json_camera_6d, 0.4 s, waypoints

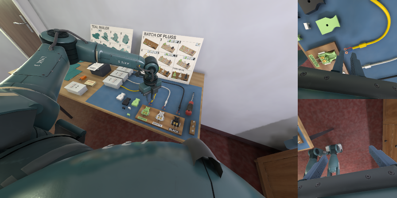R 439 139 251, 0 66 75, 92 29 -26, 110. L 7 -1 573, 0 66 75, 81 -44 39, 19. Base. Head 23 49. Camera 481, 0 -66 -75
{"right": {"position": [0.439, 0.139, 0.251], "rotation": [0.388, -0.692, 0.609, 0.922, 0.291, -0.256], "gripper": 0.110}, "left": {"position": [0.007, -0.001, 0.573], "rotation": [-0.583, -0.608, 0.538, 0.812, -0.435, 0.388], "gripper": 0.019}, "base": [0.000, 0.000, 0.000], "head": [0.399, 0.849]}

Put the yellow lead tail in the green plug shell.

{"right": {"position": [0.439, 0.139, 0.251], "rotation": [0.388, -0.692, 0.609, 0.922, 0.291, -0.256], "gripper": 0.110}, "left": {"position": [0.022, -0.028, 0.596], "rotation": [0.173, -0.737, 0.654, 0.985, 0.133, -0.112], "gripper": 0.019}, "base": [0.000, 0.000, 0.000], "head": [0.397, 0.849]}
